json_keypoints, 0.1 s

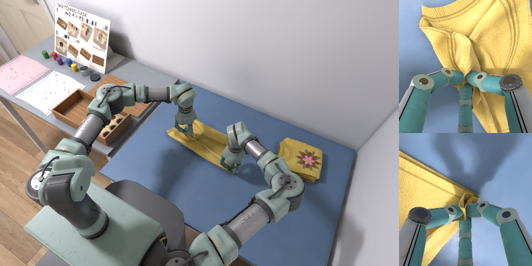R 543 -149 31, 0 0 -100, -100 0 0, 3, tips 0 -10 143, 8 4 142, -8 4 143. L 589 108 66, -1 0 -100, 100 0 -1, 3, tips 0 10 143, 9 -4 142, -8 -4 142. Base. Camera -24 -304 1016, 53 30 -79, 50 -86 1
{"right": {"points": [543.3, -149.0, 150.8, 554.4, -149.1, 30.8, 531.5, -149.0, 30.8], "thumb": [0.0, -10.5, 143.1], "index": [8.0, 4.1, 142.4], "middle": [-7.9, 4.2, 142.5]}, "left": {"points": [589.6, 108.2, 185.6, 600.2, 108.1, 65.5, 576.9, 108.0, 65.7], "thumb": [0.0, 10.2, 143.0], "index": [8.8, -4.4, 142.4], "middle": [-7.9, -4.3, 142.5]}, "base": [0.0, 0.0, 0.000]}

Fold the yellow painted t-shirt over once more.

{"right": {"points": [546.3, -148.1, 146.4, 561.4, -148.7, 26.4, 531.3, -148.7, 26.4], "thumb": [0.0, 6.4, 132.9], "index": [-14.9, -7.9, 125.3], "middle": [14.0, -7.8, 126.3]}, "left": {"points": [599.0, 107.3, 171.2, 613.1, 107.2, 51.1, 583.7, 107.1, 51.3], "thumb": [0.0, -6.2, 132.9], "index": [-14.0, 7.7, 125.5], "middle": [14.0, 8.0, 125.5]}, "base": [0.2, 0.0, 0.000]}
